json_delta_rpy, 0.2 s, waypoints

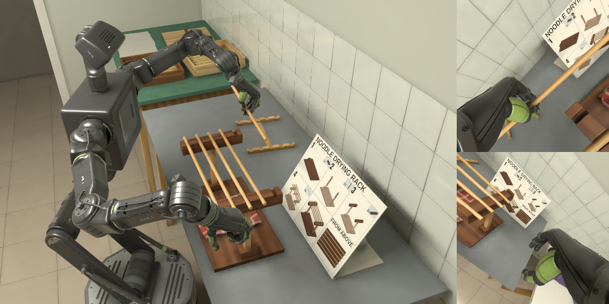R 499 -520 331, -1 -1 -100, 86 52 -1, 50, tips 15 14 124, 23 79 125, 6 79 125, -10 40 66, -21 39 59. L 507 167 300, -15 -3 -99, -97 -20 15, 0, tips 15 -39 124, 21 -51 125, 4 -52 124, -12 -48 121, -27 -51 109. Base. Camera 598 -1285 1166, -9 81 -59, 100 9 -3

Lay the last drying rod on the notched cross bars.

{"right": {"position": {"x": 0.2, "y": 0.0, "z": -0.1}, "thumb": {"thumb_x": -0.4, "thumb_y": 0.2, "thumb_z": -0.1}, "index": {"index_x": 0.0, "index_y": 0.1, "index_z": 0.0}, "middle": {"middle_x": 0.0, "middle_y": 0.1, "middle_z": 0.0}, "ring": {"ring_x": -0.1, "ring_y": 0.1, "ring_z": -0.7}, "little": {"little_x": 0.2, "little_y": -0.1, "little_z": -0.1}}, "left": {"position": {"x": 5.1, "y": -50.5, "z": 1.0}, "rotation": {"roll": -0.4, "pitch": 1.1, "yaw": 1.0}, "grip": 0.01, "thumb": {"thumb_x": -0.4, "thumb_y": -5.4, "thumb_z": -1.5}, "index": {"index_x": -0.4, "index_y": 4.4, "index_z": -1.7}, "middle": {"middle_x": 0.0, "middle_y": 0.1, "middle_z": -0.1}, "ring": {"ring_x": 0.4, "ring_y": 1.6, "ring_z": -0.5}, "little": {"little_x": 0.1, "little_y": 0.2, "little_z": -0.1}}}
